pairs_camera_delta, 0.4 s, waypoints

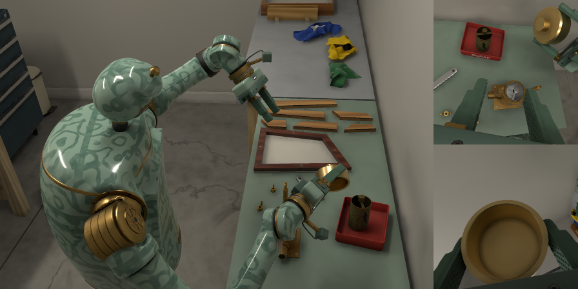R 298 87 1211, 72 -48 50, -18 56 81, 82. L 150 -86 1297, 61 78 16, -43 49 -76, 44. Base. Camera 1104, -7 -81 -59

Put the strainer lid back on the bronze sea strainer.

R: position x=-54 y=-41 z=-11 rotation rx=+22.6 ry=-11.9 rz=+3.3 grip=-10 | L: position x=+1 y=-18 z=-73 rotation rx=-8.4 ry=-5.5 rz=-0.1 | base forward=+0 left=+0 turn_left=+0.0
